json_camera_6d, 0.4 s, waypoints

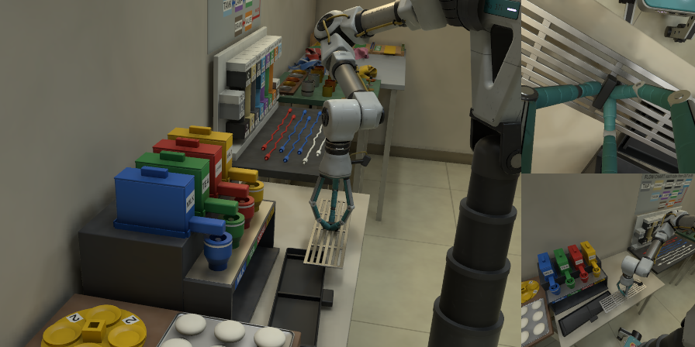R 177 132 1499, -2 92 40, -21 39 -90, 7, tips 0 -15 198, 5 5 197, -5 6 197. Base. Camera 742, 3 -93 -37
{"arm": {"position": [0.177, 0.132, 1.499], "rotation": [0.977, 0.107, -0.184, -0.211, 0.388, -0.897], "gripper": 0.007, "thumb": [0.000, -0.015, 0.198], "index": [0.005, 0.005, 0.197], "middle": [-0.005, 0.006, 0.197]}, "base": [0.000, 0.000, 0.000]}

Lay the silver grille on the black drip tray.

{"arm": {"position": [0.137, 0.169, 1.394], "rotation": [0.968, 0.124, -0.219, -0.250, 0.354, -0.901], "gripper": 0.000, "thumb": [0.000, -0.003, 0.195], "index": [-0.003, -0.002, 0.193], "middle": [0.001, -0.001, 0.193]}, "base": [0.000, 0.000, 0.000]}
